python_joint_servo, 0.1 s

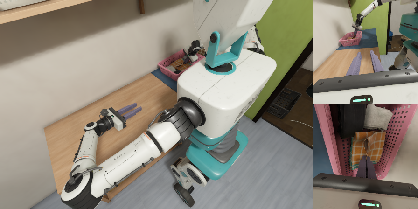R joints 99 63 -123 96 -125 50 -31, 582 -443 68, 52 -23 -83, 84 -5 54, 3. L joints 39 82 -63 104 163 -60 -107, 377 208 178, 7 -97 -24, -100 -7 0, 33. Torso joints 368. Base. Camera -118 419 773, 54 -38 -75, -66 -75 -9
right.servo_j([1.735, 1.100, -2.146, 1.676, -2.183, 0.875, -0.545])
right.gripper.move(0.003)
left.servo_j([0.682, 1.438, -1.099, 1.819, 2.852, -1.053, -1.865])
left.gripper.move(0.033)
torso.move(0.368)
base.move(0.000, 0.000, 0.000)

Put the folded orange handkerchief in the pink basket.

right.servo_j([1.732, 1.107, -2.147, 1.685, -2.193, 0.874, -0.538])
right.gripper.move(0.006)
